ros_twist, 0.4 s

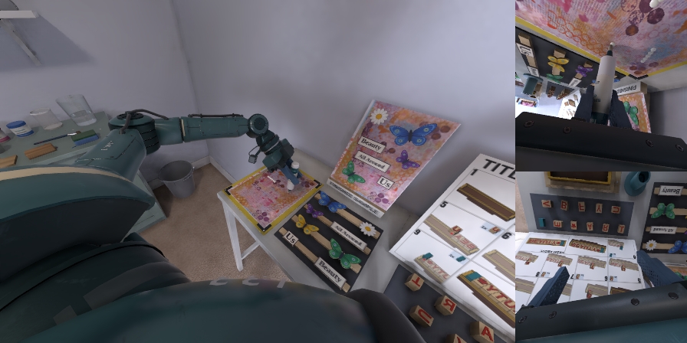R 397 -286 269, 0 0 -100, 0 100 0, 110. L 503 145 90, 5 -71 -70, 100 7 0, 23. Base. Camera 100 44 485, 62 39 -68, 53 -85 0

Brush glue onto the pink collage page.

right_twist: {linear: {x: 0.000, y: 0.000, z: 0.000}, angular: {x: 0.00, y: 0.00, z: 0.00}}
right_gripper: {position: 0.110}
left_twist: {linear: {x: -0.026, y: -0.027, z: 0.012}, angular: {x: 0.00, y: 0.00, z: 0.00}}
left_gripper: {position: 0.013}
cmd_vel: {linear: {x: 0.000, y: 0.000}, angular: {z: 0.000}}
